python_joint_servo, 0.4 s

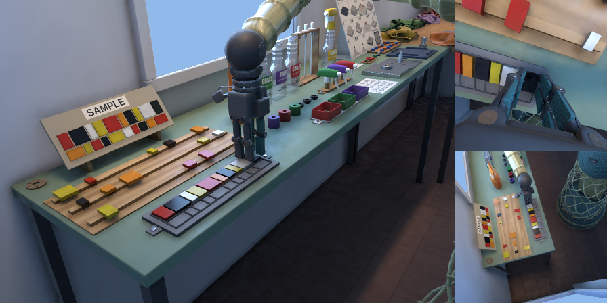R joints 106 54 63 121 91 73 -79, 622 -226 36, 0 0 -100, -60 -80 0, 30. Torso joints 579. Camera 607 585 414, 8 -90 -43, -100 -5 -7
arm.servo_j([1.854, 0.950, 1.099, 2.117, 1.587, 1.282, -1.374])
arm.gripper.move(0.030)
torso.move(0.579)

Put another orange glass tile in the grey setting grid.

arm.servo_j([1.890, 0.992, 1.090, 2.015, 1.638, 1.307, -1.137])
arm.gripper.move(0.045)
